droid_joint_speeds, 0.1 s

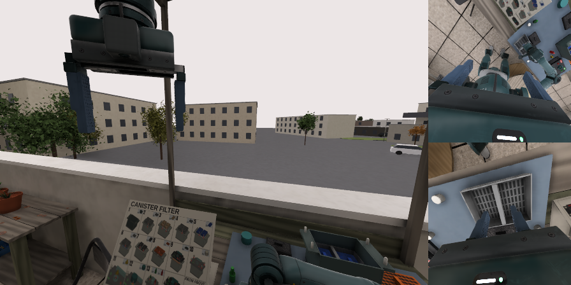R joints 41 53 -54 127 -116 101 -84, 346 -212 93, 0 0 -100, 56 83 0, 46. L joints 165 -3 -134 56 -10 111 -138, 352 20 607, 0 0 -100, 0 -100 0, 110. Torso joints 480. Base. Camera 118 -27 608, 95 -29 -14, -29 -96 0

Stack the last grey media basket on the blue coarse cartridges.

[-0.08, 0.01, -0.06, -0.06, -0.11, -0.11, -0.07, 0.75, 0.00, 0.00, 0.00, -0.01, 0.00, 0.00, 0.00, 0.00, 0.000, 0.000, 0.000, 0.00]
